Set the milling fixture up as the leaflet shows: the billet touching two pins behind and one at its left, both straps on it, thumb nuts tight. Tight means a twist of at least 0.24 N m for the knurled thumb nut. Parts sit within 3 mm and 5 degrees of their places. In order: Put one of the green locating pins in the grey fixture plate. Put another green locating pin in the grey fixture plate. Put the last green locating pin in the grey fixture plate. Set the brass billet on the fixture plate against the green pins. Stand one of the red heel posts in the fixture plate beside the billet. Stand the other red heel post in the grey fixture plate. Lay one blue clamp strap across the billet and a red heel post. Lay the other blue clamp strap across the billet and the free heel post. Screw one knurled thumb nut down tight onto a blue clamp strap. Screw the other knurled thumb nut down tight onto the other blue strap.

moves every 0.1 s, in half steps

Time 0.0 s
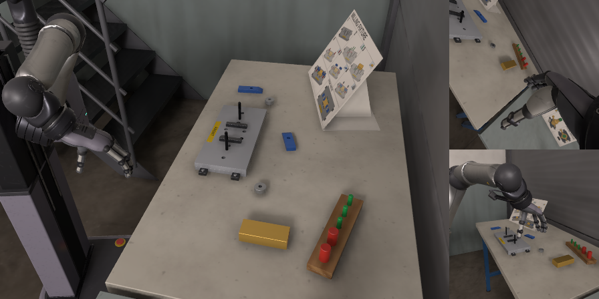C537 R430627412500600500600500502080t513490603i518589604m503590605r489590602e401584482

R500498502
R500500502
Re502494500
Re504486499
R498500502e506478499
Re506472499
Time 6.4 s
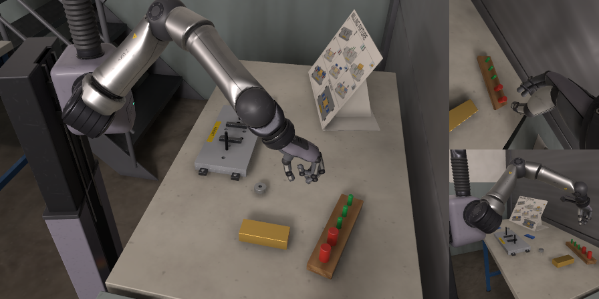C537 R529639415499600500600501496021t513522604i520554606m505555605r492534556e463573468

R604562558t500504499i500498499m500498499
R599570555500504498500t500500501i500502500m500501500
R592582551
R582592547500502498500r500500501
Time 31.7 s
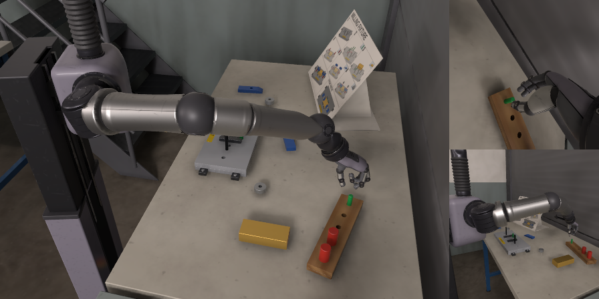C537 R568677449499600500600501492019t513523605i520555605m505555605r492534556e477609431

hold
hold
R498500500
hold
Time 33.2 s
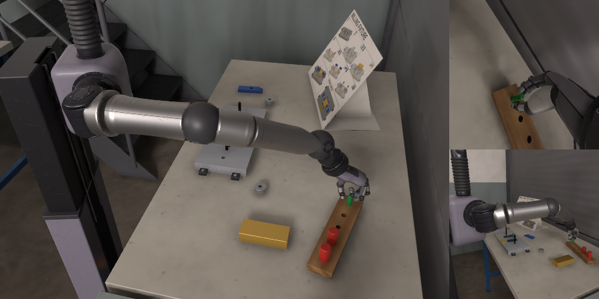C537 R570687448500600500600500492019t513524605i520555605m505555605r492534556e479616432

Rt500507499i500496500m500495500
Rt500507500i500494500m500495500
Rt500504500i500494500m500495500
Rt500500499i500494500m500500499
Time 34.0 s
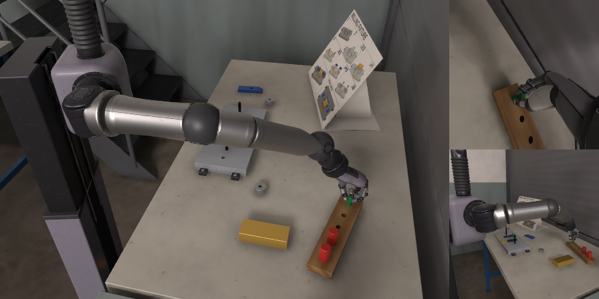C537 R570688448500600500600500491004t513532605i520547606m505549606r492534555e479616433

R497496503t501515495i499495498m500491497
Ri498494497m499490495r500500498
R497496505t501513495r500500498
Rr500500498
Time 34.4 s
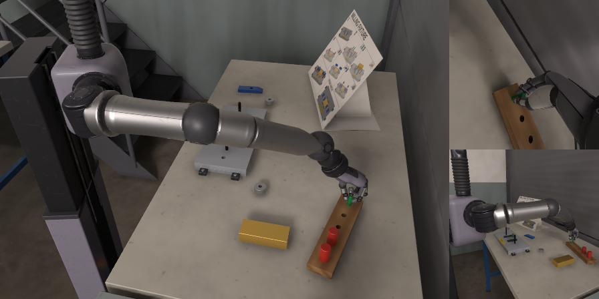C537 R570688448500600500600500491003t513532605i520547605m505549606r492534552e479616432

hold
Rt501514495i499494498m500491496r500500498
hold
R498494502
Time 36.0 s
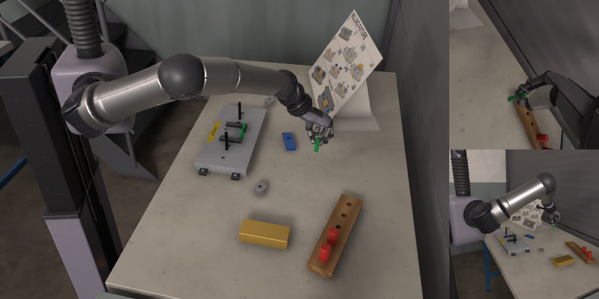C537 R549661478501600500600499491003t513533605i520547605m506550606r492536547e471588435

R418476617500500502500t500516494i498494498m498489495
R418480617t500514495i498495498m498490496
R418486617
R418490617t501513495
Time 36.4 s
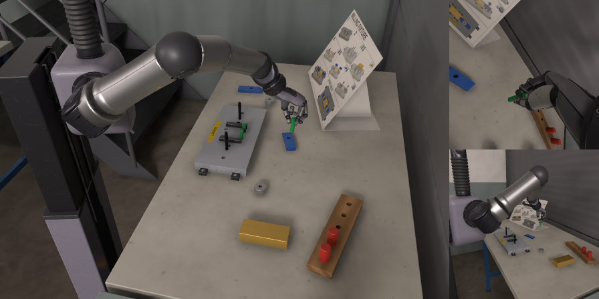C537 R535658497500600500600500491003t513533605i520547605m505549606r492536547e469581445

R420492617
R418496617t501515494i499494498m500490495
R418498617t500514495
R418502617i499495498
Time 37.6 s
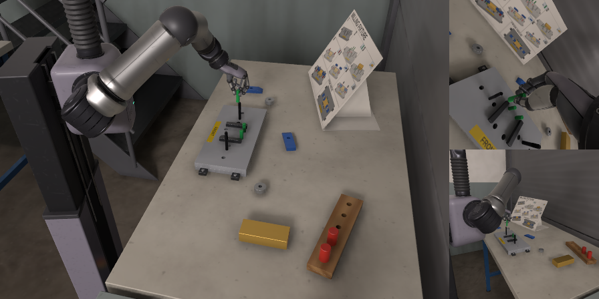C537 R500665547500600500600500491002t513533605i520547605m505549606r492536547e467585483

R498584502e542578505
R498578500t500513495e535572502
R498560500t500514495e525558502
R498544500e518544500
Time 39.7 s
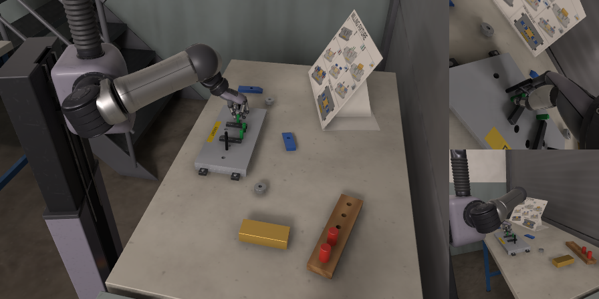C537 R500687547502600499600498491003t513532605i520547606m506549606r492536547e476606483

R498504500
hold
hold
hold
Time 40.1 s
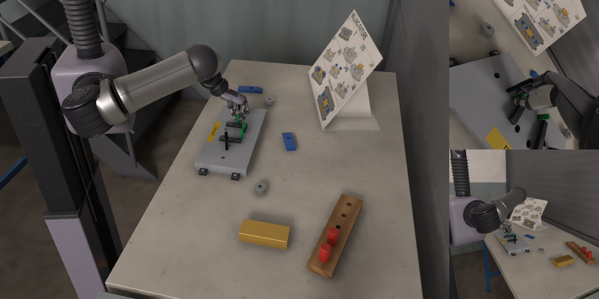C537 R500687547502600499600498491003t513532605i520547606m506549606r492536547e476606483

Rt500511497i500497499m499492496
R500502500t500504499i500499500m500497499
Rt500499500i500501500m500501500
R500498500t500498500i500502500m500502500
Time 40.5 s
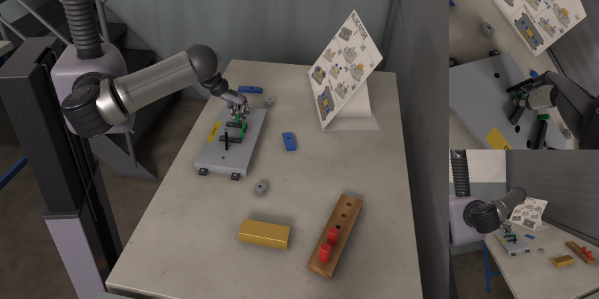C537 R500687547502600499600498491006t513531606i520548606m505550607r492536547e476606484

R500482500501500504500t500497500i500504500m500503500
R500462500503500505500t500501500i499500500m500499500
R500434500t500497500i499503500m500503500e502472475
R498416498t500489499i500510499m500510499r500499504
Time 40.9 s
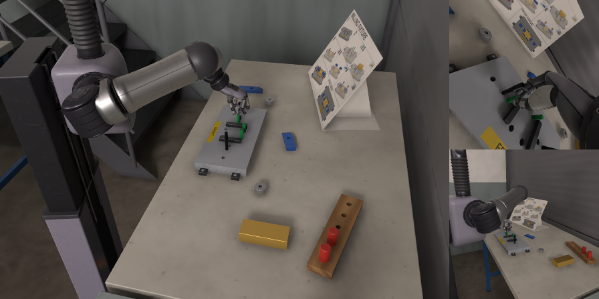C537 R500680547500600500600500491010t513529606i519550606m505552606r492536547e476604481

R498416498t500481499i500518500m500517499r500498505
R495432495t500476499i500524500m500522499r500498506
R485454487t500481500i500519500m500517500r500499505
R473472473
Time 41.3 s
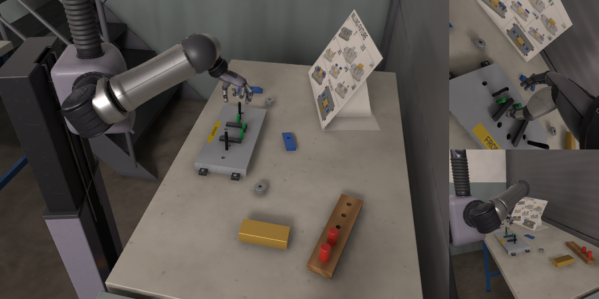C537 R498670546500600500600500491058t513505605i520575606m505575606r492534554e476598477

R455482457r500500502
R444488445
R444492445r500500501
R452496453
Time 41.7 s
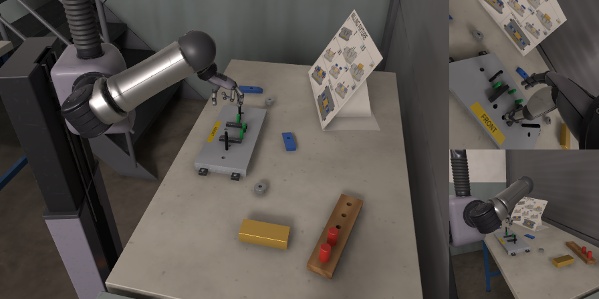C537 R490668537500600500600500491063t513502605i520577606m505577606r492534555e476593471

R463500465
R474502475
hold
R492500494
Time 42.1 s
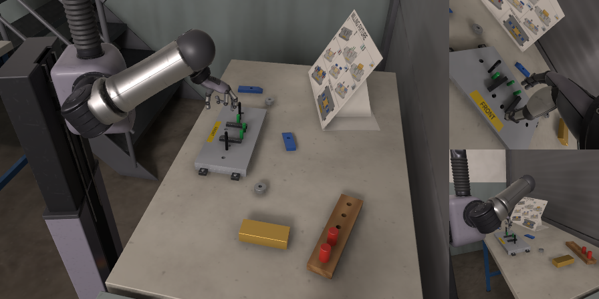C537 R486668533500600500600500491063t513502605i520577606m505577606r492534555e475591468

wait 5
R500500500
hold
hold
R502500502
R511500502502500500500
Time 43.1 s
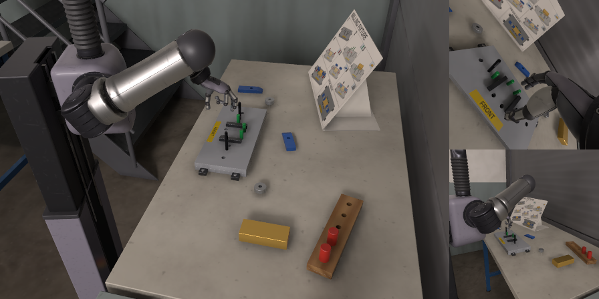C537 R486668532500600500600500491063t513502605i520577606m505577606r492534555e475591467

R527498502505496497500
R551494501510492491500
R576490499515486486500e500492465
R597486494518480481500e498488455
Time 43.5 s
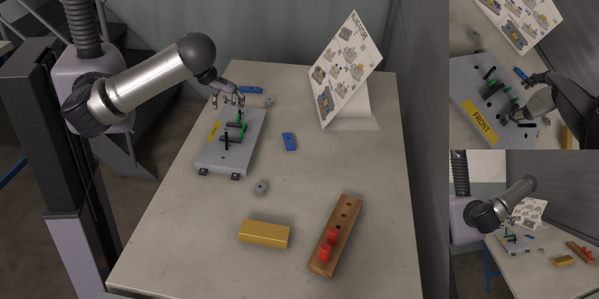C537 R494667533503600505600497495063t513502605i520577606m505577606r492534555e476591464

R616478486519474477500e496486446
R629470473519468473500e493486434
R638462456514462470500e489486425
R639456435509456467500e485488415
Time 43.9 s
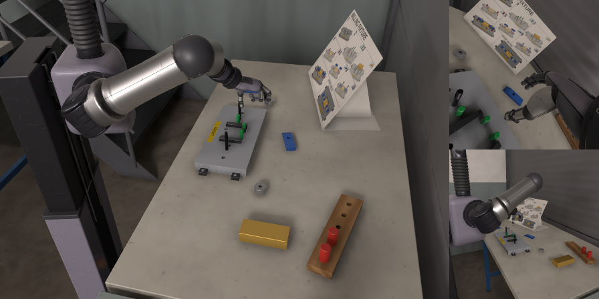C537 R515663530515597517598483512063t513502605i520577606m505577606r492534556e475589453

R630454413504450464500e479490406
R616456389498446464500e473492399
R595462370490446467500e466496397
R571472351484444473500e461500400
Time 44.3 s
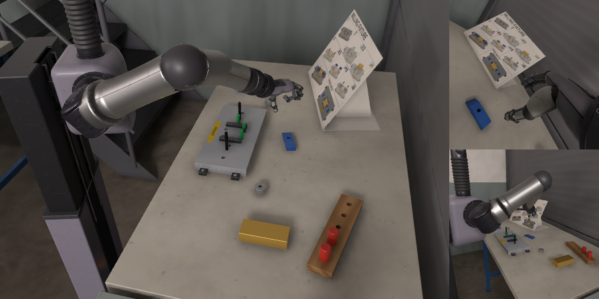C537 R535656516527593524587465536063t513502605i520577606m505577606r492534556e471587437

R544486334477444481500
R517502322473446488500
R490520313470448495500
R465536311468450503500
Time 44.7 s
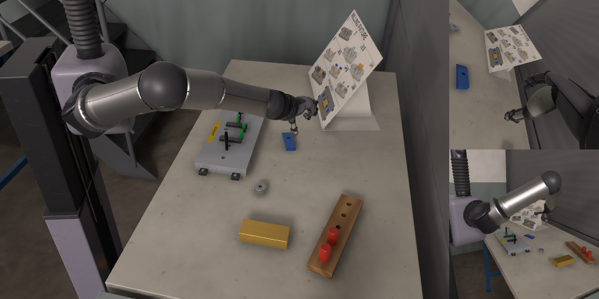C537 R543655483530593521563464569063t513502605i520577606m505577606r492534556e463588420

R443548312467452510500e441520421
R427556322469456517500e443524429
R415560333472460523500e447528438
R409560351475466526500e454526449
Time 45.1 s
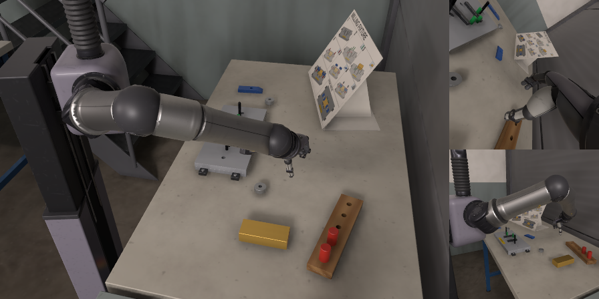C537 R534663455521597512545480587063t513502605i520577606m505577606r492534556e453592407

R410554373479470525500
R417544396485474524500
R428534420488480521500
R446524445491486516500e482514484
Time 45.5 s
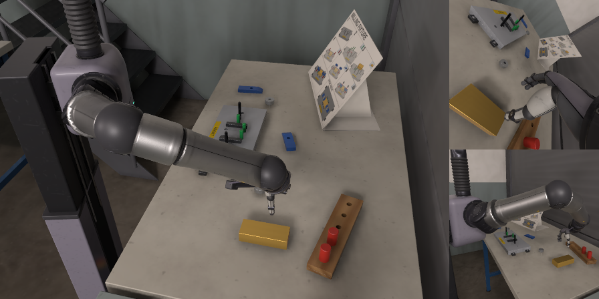C537 R518673431505600502530496595063t513502605i520577606m505577606r492534556e446596400

R466514469494492512500
R483506488
hold
hold
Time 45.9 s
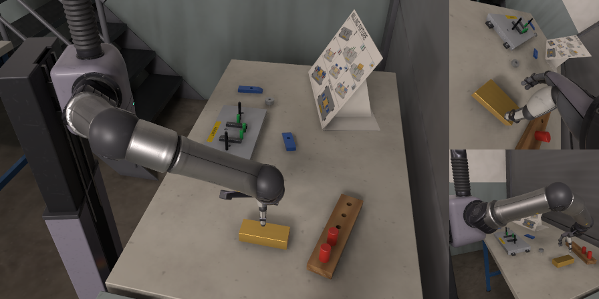C537 R513675426500600500526500596063t513502605i520577606m505577606r492534556e445597399

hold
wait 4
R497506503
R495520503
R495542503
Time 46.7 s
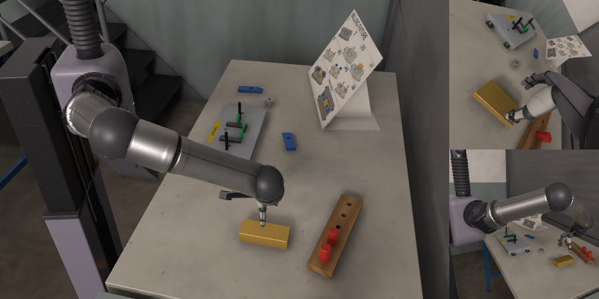C537 R513676426500600500526500596063t513502605i520577606m505577606r492534556e445597399

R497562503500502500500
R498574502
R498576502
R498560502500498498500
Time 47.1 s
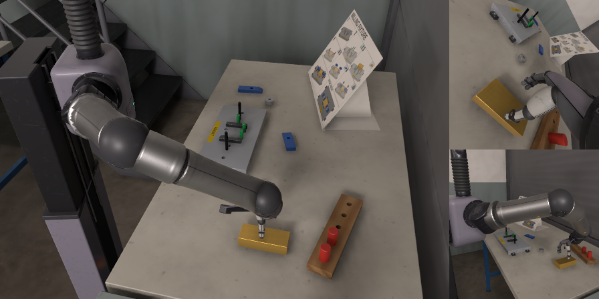C537 R513688426500600500527500596063t513502605i520577606m505577606r492534556e449603399

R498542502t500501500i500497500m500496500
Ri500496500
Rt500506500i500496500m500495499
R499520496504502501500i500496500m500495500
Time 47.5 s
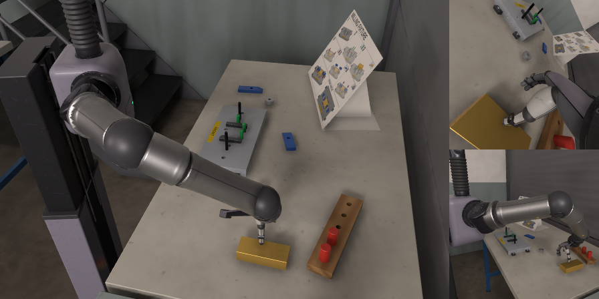C537 R513691427501600498526502596069t512492603i520574605m505573606r492534556e450604400

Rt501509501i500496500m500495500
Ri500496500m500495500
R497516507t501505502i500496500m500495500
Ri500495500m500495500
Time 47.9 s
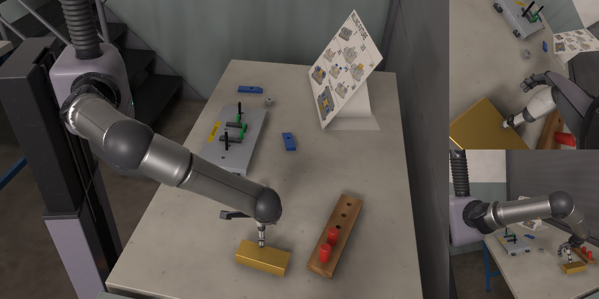C537 R513691426500600497527503596066t511489603i520569605m505567605r492534556e450604400

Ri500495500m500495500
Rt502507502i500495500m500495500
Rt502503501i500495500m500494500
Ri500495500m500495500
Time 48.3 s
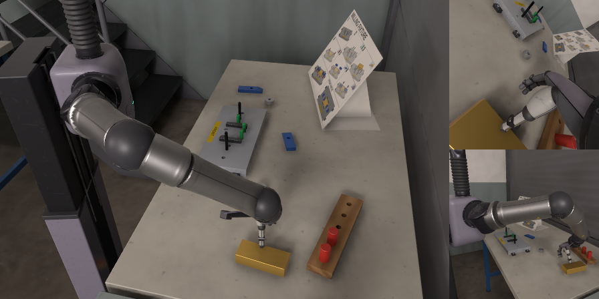C537 R513692427500600498527502596063t511487602i520563606m505561606r492534556e450604400

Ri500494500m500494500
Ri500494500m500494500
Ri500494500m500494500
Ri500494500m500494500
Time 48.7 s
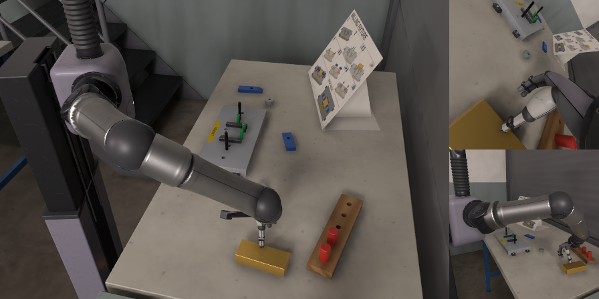C537 R513692427500600498527502596056t511486602i520556606m505554606r492534556e450604400

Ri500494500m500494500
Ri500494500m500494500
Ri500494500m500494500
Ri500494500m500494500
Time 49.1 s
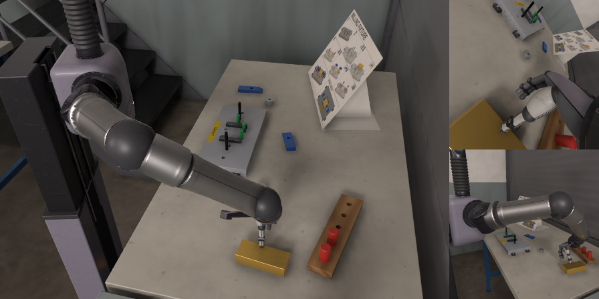C537 R513692427500600498527502596050t511485602i520549606m505546606r492534556e450604400

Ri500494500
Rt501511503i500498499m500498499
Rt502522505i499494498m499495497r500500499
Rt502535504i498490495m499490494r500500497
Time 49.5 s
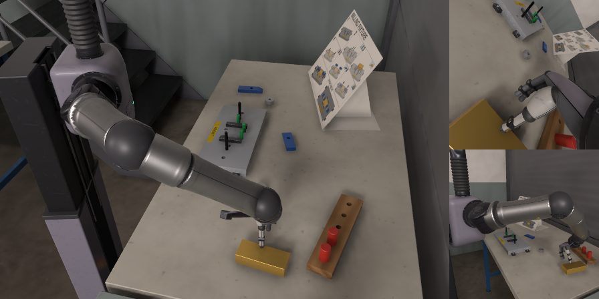C537 R513692427500600498527502596043t511487602i520543605m505542605r492534555e450604400

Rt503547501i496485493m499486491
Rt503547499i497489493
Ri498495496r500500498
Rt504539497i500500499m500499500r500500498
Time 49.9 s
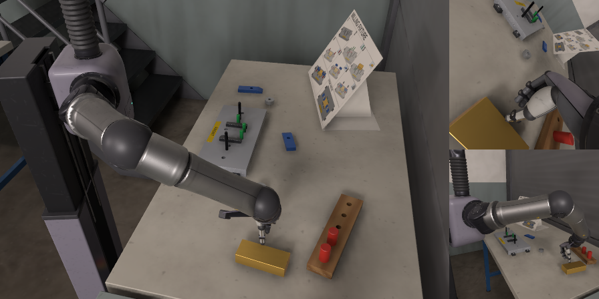C537 R513691426500600497527503596008t510508606i516529597m504528596r492534552e450604400

Rt504531494i500500501r500500498
Rt502519491i500498501m500501501r500500498
R497486503t502514493i500501502m500504503
R497472503t500498499i504518506m501521508r500500502
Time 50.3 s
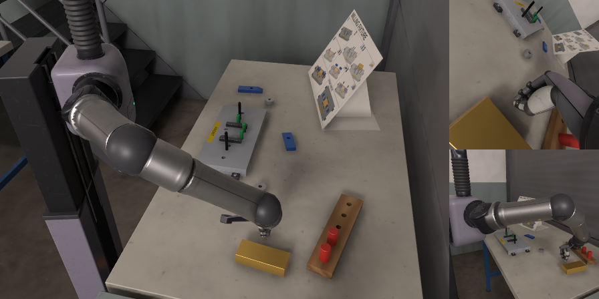C537 R513693426500600500527500596000t513527603i517533601m504530598r492534550e450606399

R498460498t499480502i504536506m501539509r500500505
R498454490t499473502i505541503m501540506
R496456472500504500500i500529500r500500503
R494464454502510502500m500515499
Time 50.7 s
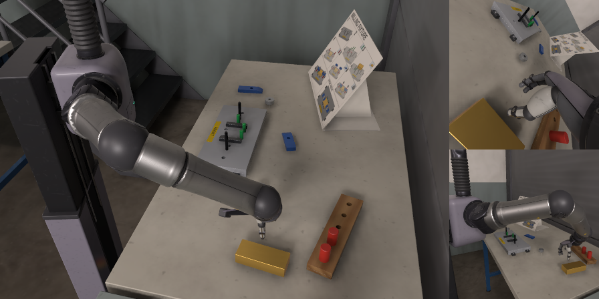C537 R513686425500600500527499596053t512505605i521573606m505570606r492534555e447603398

R490476439504514501500i499505499m500507499r500500501
R490490428502518502500
R489502433500516500500i500500499
R491512445
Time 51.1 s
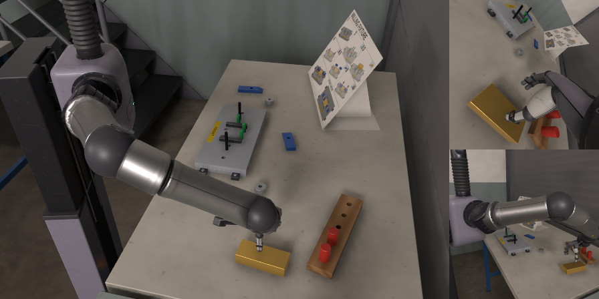C537 R511684415500600502535498594064t512501604i520578606m505577605r492534555e442604395

R494514463
hold
hold
R500500500500500500500
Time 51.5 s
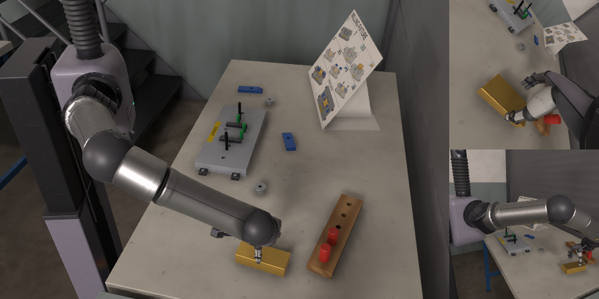C537 R511686408500600502538498593063t512501604i520577605m505577605r492534556e441606394

hold
hold
hold
R497508503498500500500
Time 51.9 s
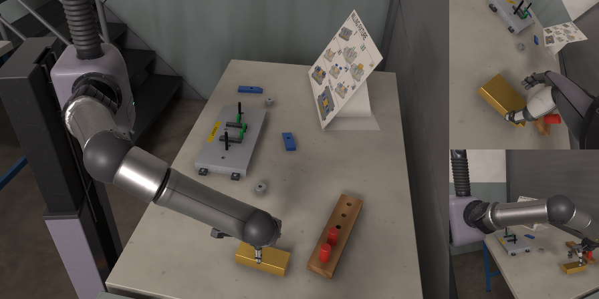C537 R511686408500600502538498593063t512501604i520577605m505577605r492534556e441606394

R495518503496500501500
R495528503
R497532503
R498530502
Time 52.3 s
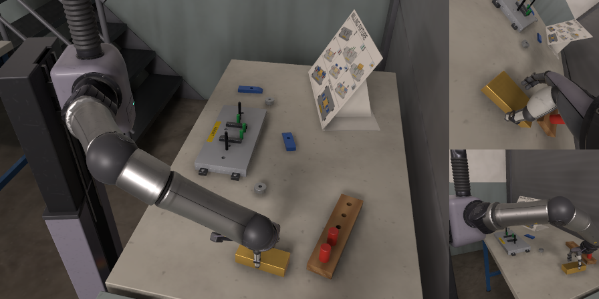C537 R510691408500600501538500593063t512501604i520577605m505577605r492534556e442607395

R498524502498498498500t500504500i500494500m500496500
R498516502500500498500t500505500i500493500m500495500
Ri500493500m500495500
R498500502500502500500t500505500i500494500m500495500
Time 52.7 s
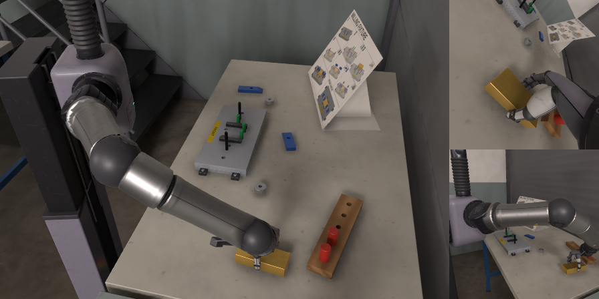C537 R510694408500600500538500593053t512505604i520570605m505572605r492534556e443609395

R500498502t500505500i500494500m500495500
Ri500500501m500495500
Rt500504500m500495500
R498498500t500501500i500499500m500499500
Rt501514499i499492499m500494499r500500499
Rt502527495i499485498m500487497r500500497
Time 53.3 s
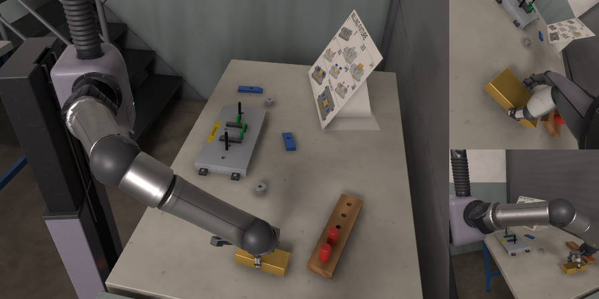C537 R510694408500600500538500592047t512509605i520569605m505569605r492534555e444608395

Rt503536490i498481496m500482494
Rt503534490
Rt503535489i498480496m499481494r500500498
Rr500500498
Rr500500498
Rr500500498
hold
